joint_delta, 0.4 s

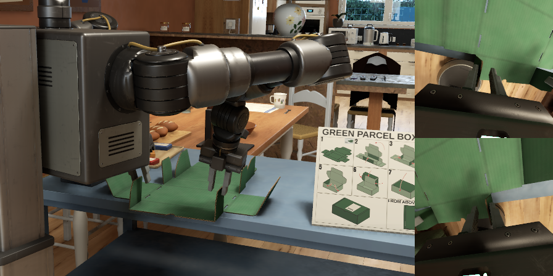R joints 97 29 -112 123 -58 -13 -14, 454 -133 875, 15 23 -96, 26 -95 -19, 26. L joints 101 7 -116 133 -66 -24 49, 393 77 876, 25 -12 -96, 27 -94 19, 26. Torso joints 710. Base. Camera -698 -875 1314, 81 55 -22, 56 -83 2

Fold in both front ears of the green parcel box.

R472520508489550506466499 L469522504497525439470499 B500500500
